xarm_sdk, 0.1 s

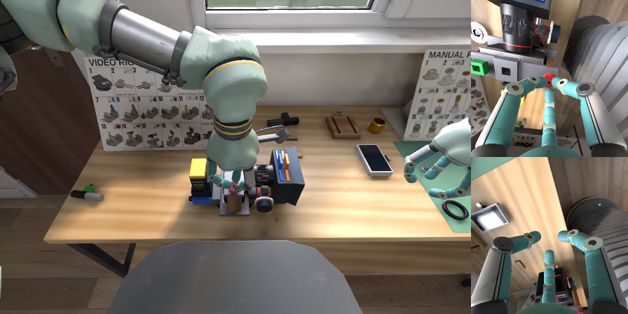R 360 -406 190, 0 0 -100, -64 76 0, 33, tips 0 -25 147, 22 12 147, -21 12 146. L 364 -1 186, 0 0 -100, -75 -67 0, 10, tips 0 13 147, 12 -7 147, -11 -6 146. Base. Head -1 49. Camera 103 -3 567, 66 0 -76, -1 -100 0
right.set_servo_cartesian([359.5, -405.7, 189.9, 180.0, -0.3, -139.9])
right.set_gripper_position(198)
right.move_thumb(0.0, -24.6, 146.6)
right.move_index(21.6, 12.0, 146.8)
right.move_middle(-21.3, 12.0, 146.2)
left.set_servo_cartesian([363.6, -1.3, 186.0, 179.8, 0.2, -48.3])
left.set_gripper_position(61)
left.move_thumb(0.0, 13.1, 147.0)
left.move_index(11.5, -6.5, 146.6)
left.move_middle(-11.2, -6.4, 146.5)
base.move(0.0, 0.0, 0.0)
head.move(-0.5, 48.9)

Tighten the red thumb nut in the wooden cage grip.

right.set_servo_cartesian([359.5, -405.6, 189.8, 180.0, -0.3, -139.9])
right.move_thumb(0.0, -24.9, 146.6)
right.move_index(21.8, 12.3, 147.0)
right.move_middle(-21.3, 12.2, 146.1)
left.set_servo_cartesian([363.5, -1.1, 185.9, 180.0, 0.1, -15.3])
left.set_gripper_position(63)
left.move_thumb(0.0, 13.3, 146.6)
left.move_index(11.7, -5.8, 146.6)
left.move_middle(-11.7, -6.9, 146.9)
base.move(-0.2, -0.1, 0.0)
